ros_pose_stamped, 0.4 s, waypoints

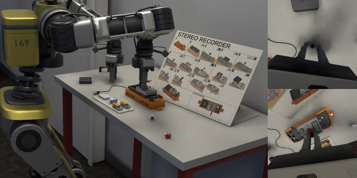R 403 30 75, 0 0 -100, -2 -100 0, 12. L 364 311 17, 0 0 -100, 51 86 0, 33. Base. Camera -181 -1461 615, 33 89 -33, 94 -33 4
right_pose: {position: {x: 0.4031, y: 0.0295, z: 0.0752}, orientation: {x: -1.000, y: 0.008, z: -0.001, w: 0.001}}
right_gripper: {position: 0.0118}
left_pose: {position: {x: 0.3645, y: 0.3107, z: 0.0173}, orientation: {x: -0.263, y: -0.965, z: -0.001, w: 0.002}}
left_gripper: {position: 0.0333}
base: {forward: 0.0000, left: 0.0000, turn_left: 0.000}

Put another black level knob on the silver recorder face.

right_pose: {position: {x: 0.4032, y: 0.0295, z: 0.0751}, orientation: {x: -1.000, y: 0.008, z: 0.000, w: 0.001}}
right_gripper: {position: 0.0068}
left_pose: {position: {x: 0.3647, y: 0.3116, z: 0.0172}, orientation: {x: -0.263, y: -0.965, z: -0.001, w: 0.002}}
left_gripper: {position: 0.0063}
base: {forward: -0.0001, left: -0.0001, turn_left: 0.000}
